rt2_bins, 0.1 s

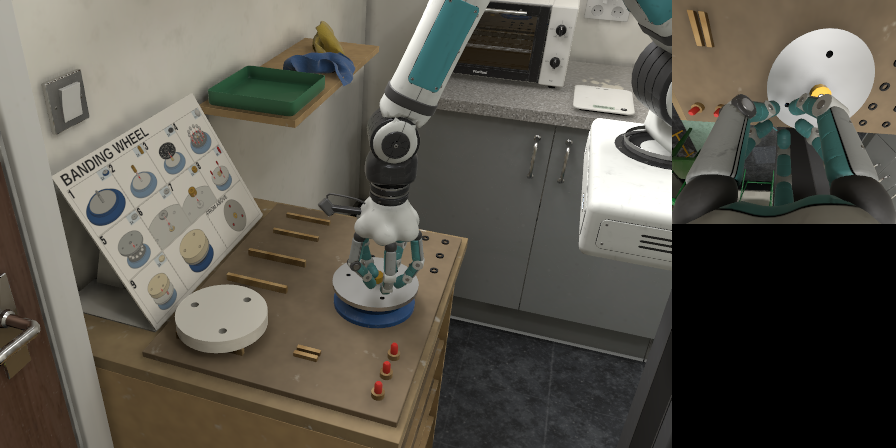R 440 147 954, 0 0 -100, -75 -66 0, 29, tips 0 -22 147, 22 -7 146, 13 18 147, -14 19 147, -22 -7 147. Base. Camera 231 990 1562, 28 -81 -51, -94 -34 2

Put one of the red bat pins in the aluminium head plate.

0 122 139 127 128 128 141 221 128 132 126 124 129 126 125 124 126 130 125 126 132 130 126 128 128 128
